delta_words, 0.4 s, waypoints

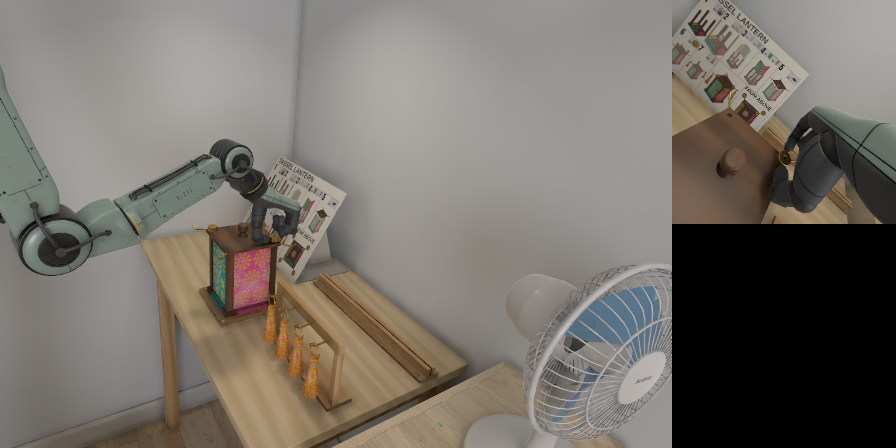R -102 465 964, 4 100 2, 74 -4 67, 16, tips 22 32 129, 23 81 130, 8 53 77, -13 51 69. Base. Camera 660, 4 39 92, 99 -10 0

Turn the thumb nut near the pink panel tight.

R right 1 up 1 away 2 ccw 30 open 1t500499500i500501500m500500512r500497510 B500500500
